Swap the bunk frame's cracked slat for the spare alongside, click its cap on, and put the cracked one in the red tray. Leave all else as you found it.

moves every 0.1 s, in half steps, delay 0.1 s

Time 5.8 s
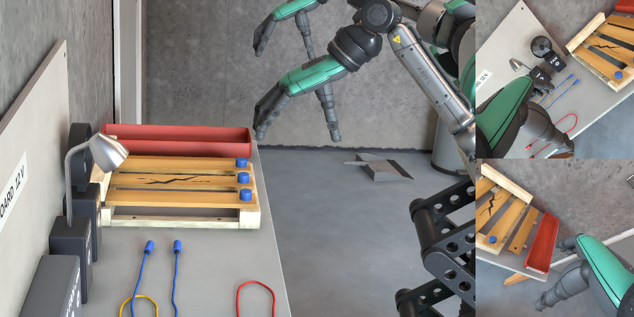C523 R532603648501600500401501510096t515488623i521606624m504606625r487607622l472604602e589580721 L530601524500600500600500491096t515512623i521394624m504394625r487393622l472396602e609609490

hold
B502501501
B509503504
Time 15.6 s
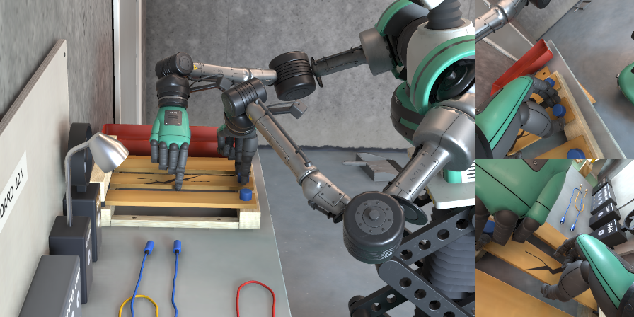C523 R479654589501600501505501400035t515513624i515582626m506544574r490540566l478539560e539620663 L510650589500600499506499400026t515473625i524432625m506433625r490460566l478461560e561635510

Rt500503500i500495500 L502500500t500496500i500504500m500505500
Rt500504500i500495500 Lt500496500i500504500m500500499
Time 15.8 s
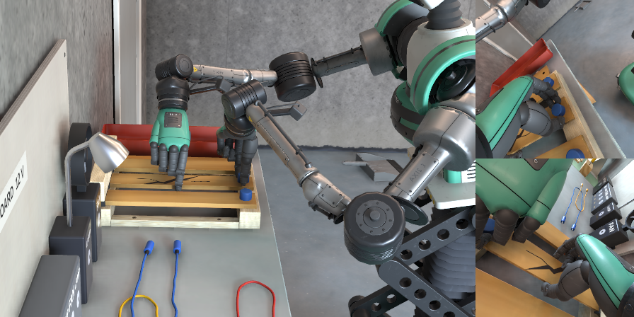C523 R479654589501600501505501400032t515514624i515579626m506544574r490540566l478539560e539620663 L510650589500600499506499400021t515470625i524434625m506435626r490460566l478461560e562635510

Rt500501500i500498500 Lt500500499i500505500
Rt501512499i501487498m500500498r500500498l501500498 Lt501493498i500502499m500505498r500500499
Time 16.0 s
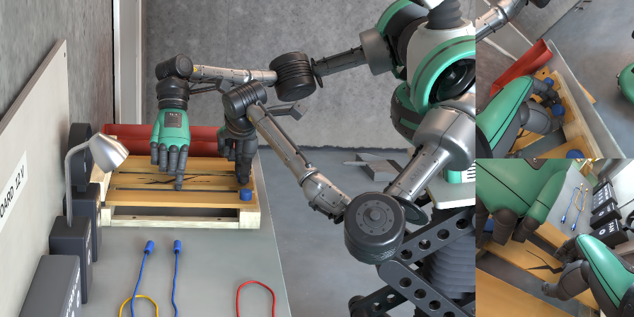C523 R479654589501600501505501400031t515515624i515578626m506544574r490540566l478539560e539620663 L510650589500600499506499400019t515470625i524435625m506436626r490460566l478461560e562635510

Rt502524495i503475494m500500497r500500497 Lt502482494i499507497m500511497r500500497l501499498
Rt503533491i504468490m500500497l501500497 Lt502476492i498510496m499513496
Rm500500497r500500497 Lr500500497l501500497
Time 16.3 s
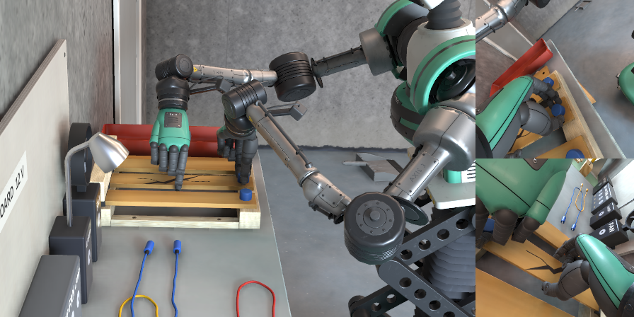C523 R479654589501600501505501400029t515516624i515576626m506544573r490540565l479539558e539620663 L510651589500600499506499400017t515468624i524436625m506437625r490460565l479461559e562635510

Rt503534490i504466489m500500497r500500497l501500497 Lt502478492r500500497l501500497
Rm500500497r500500497 Li498510497r500500497
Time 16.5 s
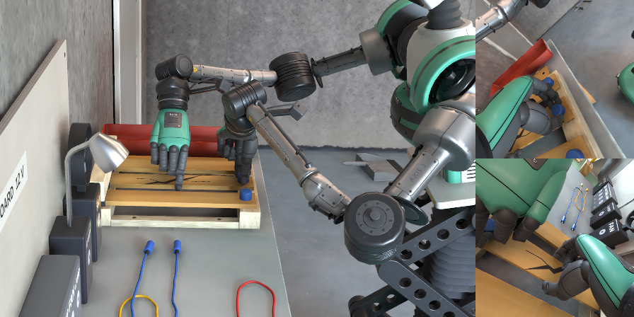C523 R479654589501600501505501400028t515517624i516576625m506544571r490540564l479539557e539620663 L510651589500600499506499400016t515468624i524437625m506437625r490460564l479460558e562635510

Rm500500497r500500497l500500498 Lt503478492r500500497l500500498
Rt502533490m500500497r500501497l500500498 L500496500t503477491i499511497m500512495r500500497l500500498
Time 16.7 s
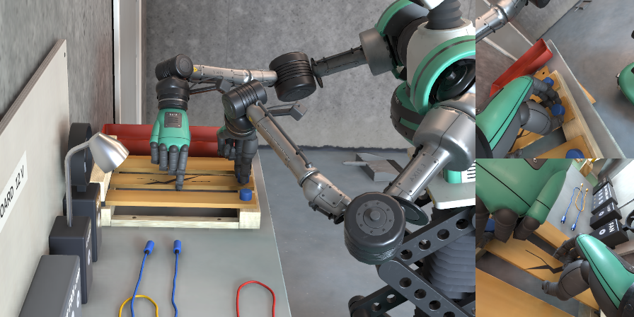C523 R479654589501600501505501400028t516517624i517576626m506544569r490540561l479539555e539620663 L510651589500600499506499400015t515467624i523436625m505438625r490460561l479460556e562635510

L500488500t503476491l500500498
Rm500500497r500501498l500501498 L500484500i498512496m500513494r500499497l500499498
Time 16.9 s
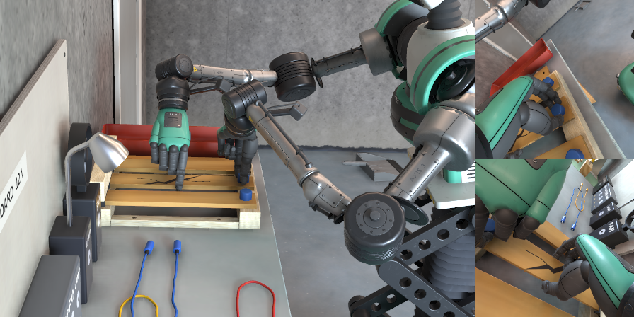C523 R479654589501600501505501400028t516517624i517576626m506544567r490540559l479539554e539620663 L510650589500600499506499400015t515467624i523436625m505438625r490460560l479460554e562635510

L500480502t504473489i497514495m500515493l500499498
L500476502t504471486i497516494m500516492
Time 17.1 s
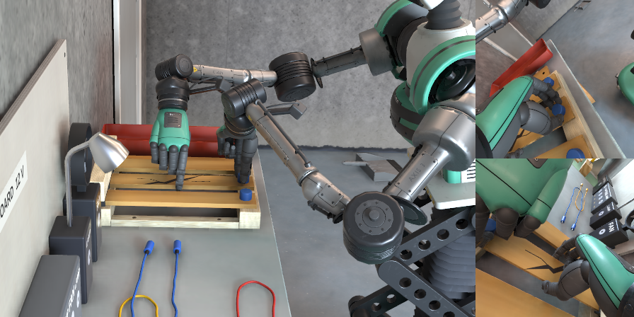C523 R479654589501600501505501400028t516517624i517576626m506544565r490541558l479540553e539620663 L510650589501600499506499400015t515467624i524436625m505437625r490460558l479460553e561635510

Rm500501498r500501499l500501499 L502482500m500515493r500499499l500499499
L502484500t503471487l500499499
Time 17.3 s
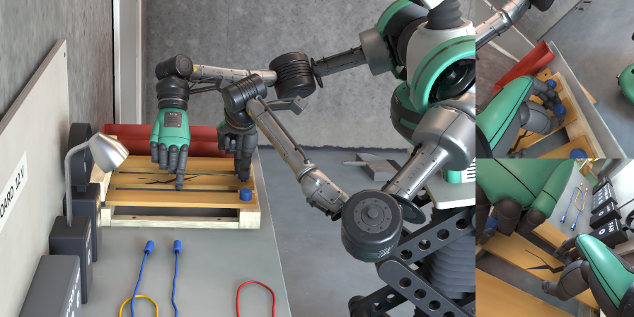C523 R479654589500600501505501400028t516517624i517576626m506544564r490541558l478540552e539620663 L510647589500600499506499400014t515466624i523436625m505439625r490459557l478459552e560634510

L500476500r500499499
Rt503533490r500501499l500501499 L500476500
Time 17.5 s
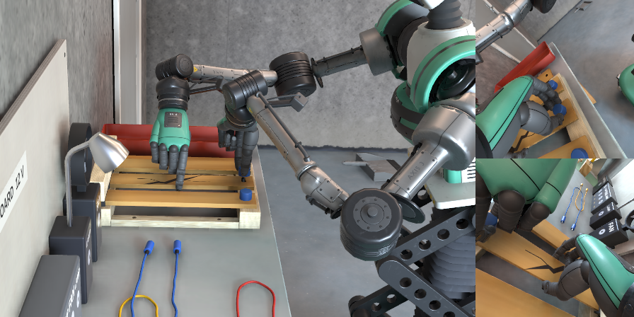C523 R479654589500600501505501400028t516517624i517576626m506545563r490541557l478541552e539620663 L510646589500600499506499400013t515466623i523436625m505439625r490458557l478459551e560634510

L500486500
hold
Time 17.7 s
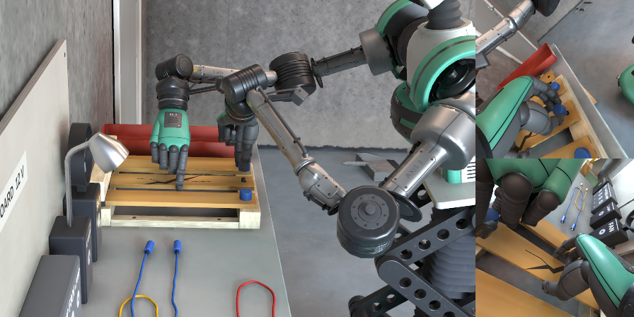C523 R479654589501600501505501400028t516517624i517576626m506545562r490542557l478541551e539620663 L510643589500600499506499400013t515466624i523436625m505439625r490458556l478458551e559633511

hold
R500492500501498494500t503532491i502468490r499501500 L502490488t502473488m501513494r499499500
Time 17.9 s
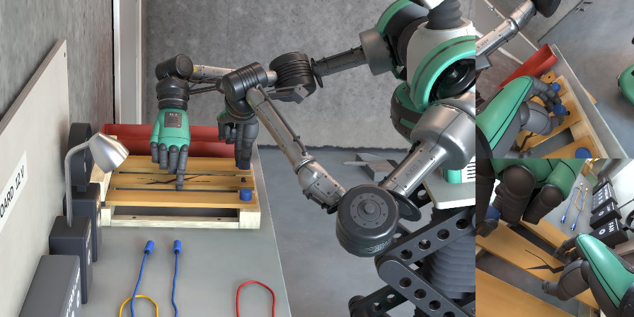C523 R479654589500600501505501400028t516517624i517576626m506545562r490542556l478542551e539620663 L510642589500600499506499400013t515466624i523436625m505439625r490458556l478458551e559632511

R498484500500498488500t503529492i502470491 L504480471t502475490i498515495m501512495
R498480498500500488500t502528493i502471492 L504478445t502477491i498514495m500511495
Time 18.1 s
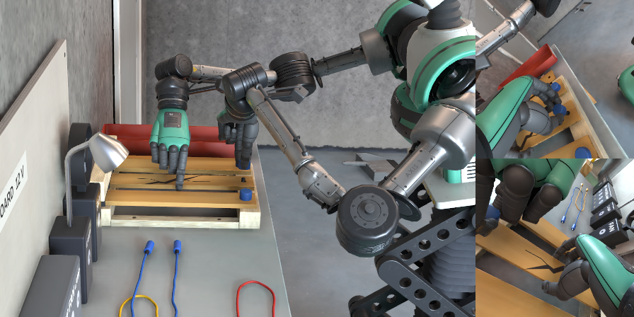C523 R479654590502600501505501400028t516517624i516576626m506545562r490542556l478542551e538619662 L510642588500600499506499400014t515466624i523436625m505439625r490458556l478458551e559632510

R502484498500500490500t502527494i503473493 L503484423t501478491i498513495m500511495
R510490499501500494500t502526494 L503490413498500500500t501478492m500510496
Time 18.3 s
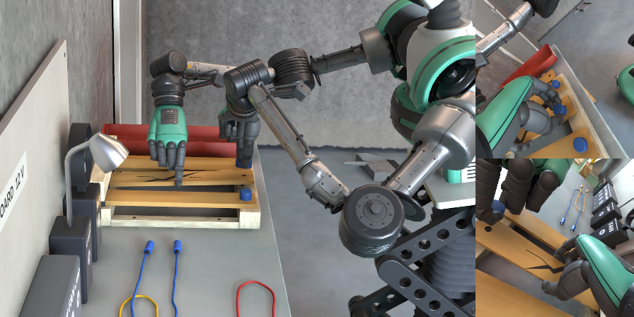C523 R479652589507600501506501400028t516517624i515576625m506545562r490543556l478542551e538617660 L511639583500600499506499400014t515466624i524436625m506439625r490457556l478458551e561631507

R520494501t502525494i503474493 L503496415t501479492i498512496
R529496504 L504498435
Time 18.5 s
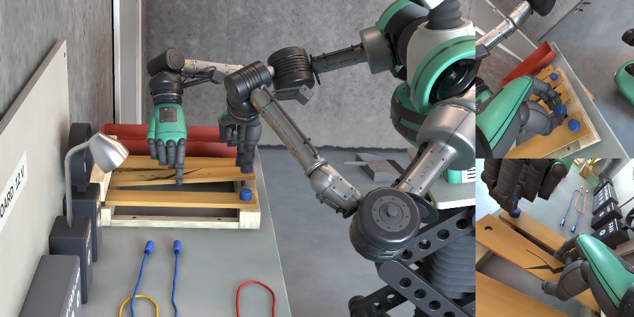C523 R480651589510600502506501400028t516517624i515576625m506545562r489543556l478542551e537616660 L511638574500600499506499400014t515466624i524436625m506439625r490457556l478458551e565629502

R533492505 L504498457t502479492
R532472509499500506500 L501500480
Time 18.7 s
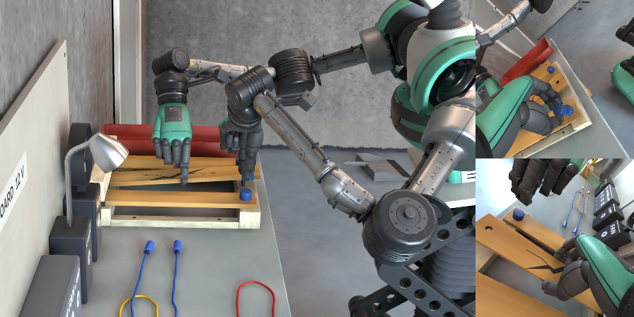C523 R483650589510600502506501400028t516517624i515576625m506545562r489543556l478542551e538618662 L512638566500600499506499400014t515467624i524436625m506439625r490457556l478458551e569628497

R525452520500500510500t501524495i503475494
R516456552500500510500
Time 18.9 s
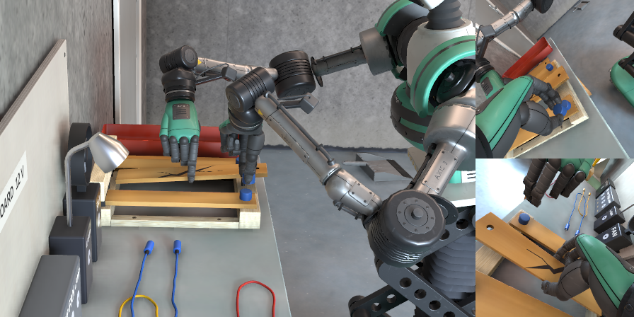C523 R486648590508600502506501400028t516517624i514576625m506545562r489543556l478542551e539620666 L512638563500600499506499400014t515466624i524436625m506439625r490457556l478458551e570627496

R507474584499500506500
R499490601i504476494
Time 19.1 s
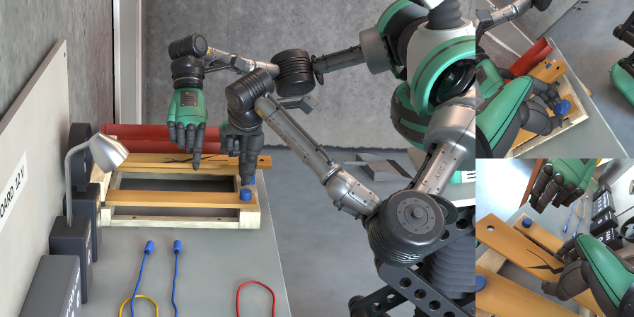C523 R488644593504600501506501400029t516517624i514576625m506545562r489543556l478542551e540620672 L512638563500600499506499400014t515466624i524436625m506439625r490457556l478458551e570627496

R496496606500500502500 Lt502480493m500509496
R496498608
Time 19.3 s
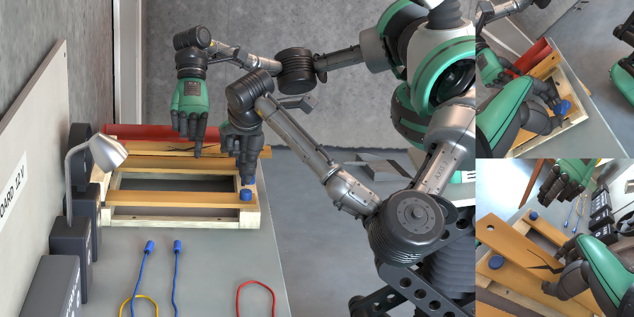C523 R488642603502600501505501400029t516516624i514575625m506545562r489543556l478542551e542621680 L512638563500600499506499400014t515466624i524436625m506439625r490457556l478458551e570627496

R494498606500500502500
R487500605
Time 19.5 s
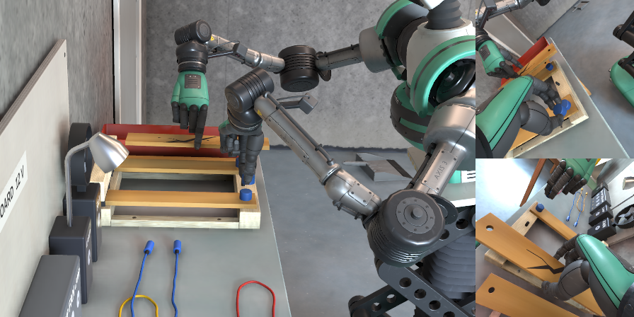C523 R487642617501600501505501400029t516517624i514575625m506545562r489543556l478542551e545621687 L512638563500600499506499400014t515467624i524437625m507439625r490457556l478458551e570627496

R479502602t500524494
R466504600
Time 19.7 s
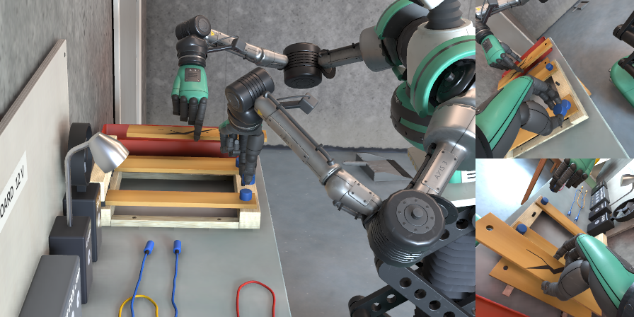C523 R486642629500600501505501400029t516517624i514575625m506545562r489543556l478542551e547621693 L512638563500600499506499400014t515467624i524437625m507439625r490457556l478458551e570627496

R456508596502498502500
R453512590
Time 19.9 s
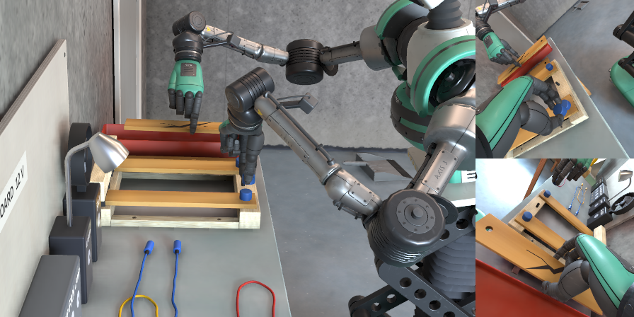C523 R482643640501600501505501400029t515517624i514575625m506545562r489543556l478542551e549619696 L512638563500600499506499400014t515467624i524437625m507439625r490457556l478458551e570627496

R458520581
R472528555500500500500
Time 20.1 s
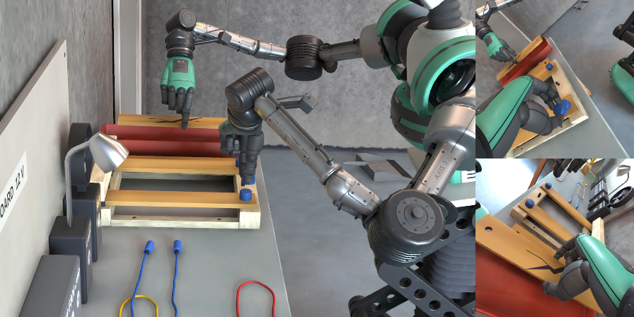C523 R477644649500600501506501400029t515517624i514576625m506545562r489543556l478542551e548617697 L512638563500600499506499400014t515467624i524437625m507439625r490457556l478458551e570627496

R486532528
R495520509
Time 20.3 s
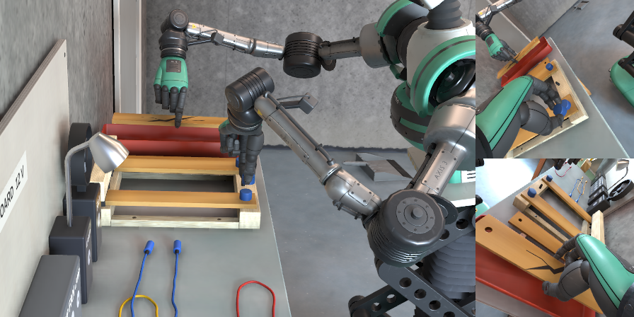C523 R474647656500600501506501400029t515517624i514575625m506545562r489543556l478542551e547615696 L512638563500600499506499400014t515467624i524437625m507439625r490457556l478458551e570627496

R498506502
hold
